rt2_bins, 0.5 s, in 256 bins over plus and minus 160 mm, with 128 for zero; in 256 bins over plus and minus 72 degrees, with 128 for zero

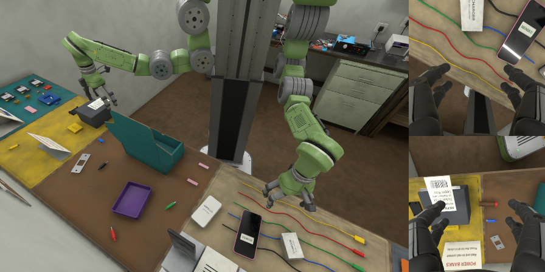R 231 -601 141, 0 0 -100, 38 92 0, 109, tips 18 -63 147, 18 63 147, -18 63 147, -18 -63 147. L 551 199 102, 0 0 -100, 22 -97 0, 93, tips 18 54 147, 18 -54 147, -18 -54 147, -18 54 147. Base. Camera 874 -18 712, -66 -11 -74, -17 98 2

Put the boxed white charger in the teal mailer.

0 128 128 128 128 128 128 33 128 128 128 128 128 128 128 128 128 128 128 128 145 134 128 128 128 128 105 128 120 129 128 137 128 128 137 128 128 119 128 128 128 128
